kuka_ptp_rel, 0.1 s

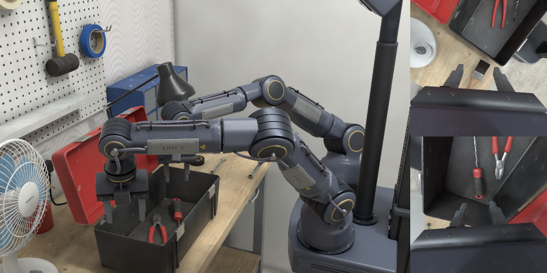R joints -43 69 9 40 -35 91 -68, 514 161 141, 12 -21 -97, 87 50 0, 46. L joints 49 29 30 56 -19 89 -85, 478 505 214, 12 -21 -97, -87 -50 0, 63. Torso joints 493. Camera -38 1277 789, 35 -85 -38, -93 -38 -1

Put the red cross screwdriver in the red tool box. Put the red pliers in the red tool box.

R: PTP_REL {A1 -0.94, A2 -2.11, A3 0.21, A4 1.41, A5 0.37, A6 1.18, A7 0.76}
